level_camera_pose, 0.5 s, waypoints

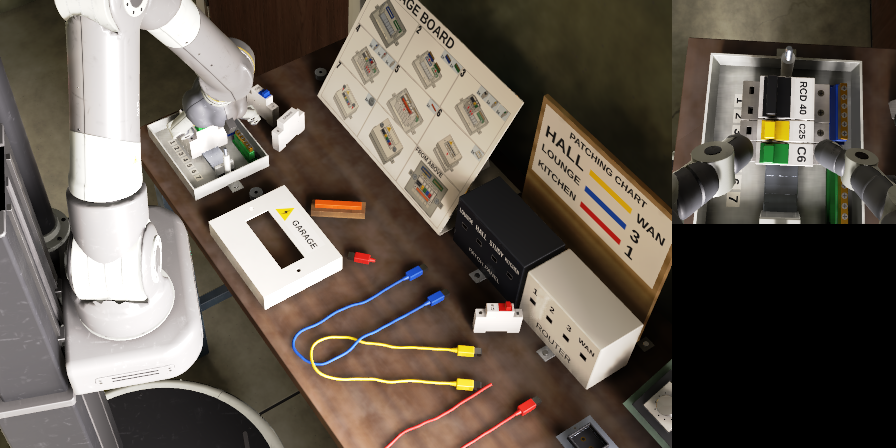R -245 1440 1366, -25 88 40, 84 -1 54, 47, tips 0 -36 175, 30 91 178, 0 34 178, -30 91 178. Camera 1521, 0 79 62, 100 0 0
R439860591475588540584499554047t500500500i500500500m500500500r500500500

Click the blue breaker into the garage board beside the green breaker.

R439854591475588541585500553062t500492501i500532480m500507500r500531480
